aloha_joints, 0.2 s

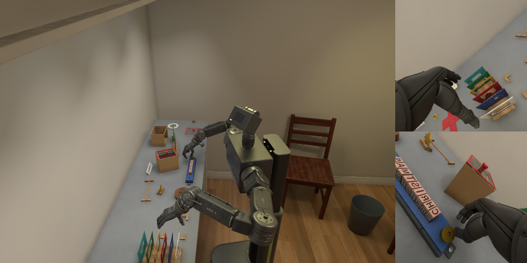R joints 103 122 -124 113 81 -35 -10, 308 -515 900, 0 0 -100, 100 3 1, 17, tips 12 30 102, 20 60 105, 5 59 105, -8 34 53, -18 33 47. L joints -49 105 60 121 82 -63 36, 482 290 1128, 0 0 -100, -98 20 0, 81, tips 13 10 103, 18 -89 104, 3 -90 105, -11 -90 102, -24 -88 86. Torso joints 763. Base. Camera 480 1131 2079, -13 -85 -50, -99 16 -2
[-0.847, 1.827, 1.044, 2.112, 1.439, -1.093, 0.635, 1.00, 0.013, 0.010, 0.103, 0.018, -0.089, 0.104, 0.003, -0.090, 0.105, -0.011, -0.090, 0.102, -0.024, -0.088, 0.086, 1.802, 2.124, -2.171, 1.971, 1.408, -0.607, -0.178, 0.21, 0.012, 0.030, 0.102, 0.020, 0.060, 0.105, 0.005, 0.059, 0.105, -0.008, 0.034, 0.053, -0.018, 0.033, 0.047, 0.763, 0.000, 0.000, 0.000]

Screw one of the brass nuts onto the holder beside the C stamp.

[-0.848, 1.826, 1.043, 2.112, 1.438, -1.092, 0.635, 1.00, 0.013, 0.010, 0.103, 0.018, -0.089, 0.104, 0.003, -0.090, 0.105, -0.011, -0.090, 0.102, -0.024, -0.088, 0.086, 1.798, 2.174, -2.176, 2.020, 1.373, -0.613, -0.169, 0.34, 0.006, 0.018, 0.104, 0.020, 0.059, 0.105, 0.005, 0.059, 0.105, -0.008, 0.034, 0.052, -0.017, 0.033, 0.046, 0.764, 0.000, 0.000, 0.000]
